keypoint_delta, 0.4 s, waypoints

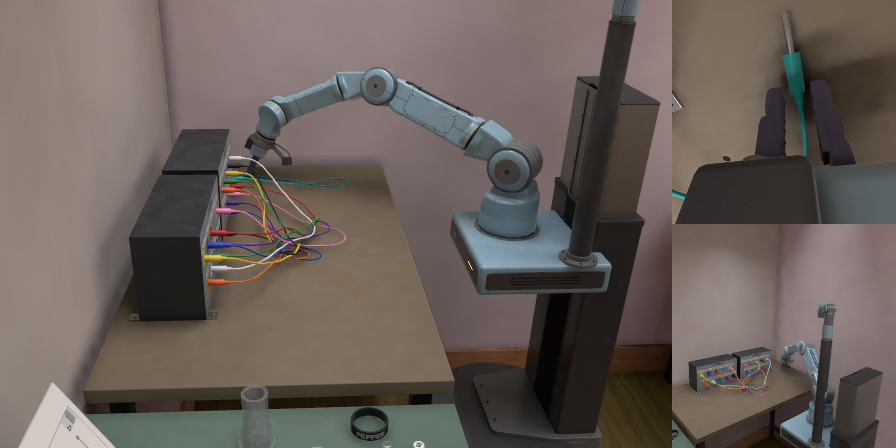R -246 716 1899, -42 91 6, 15 0 99, 20. Base. Camera 748, 1 43 90, 100 -1 0

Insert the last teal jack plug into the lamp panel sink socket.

R493517504502500520496500481 B500500500
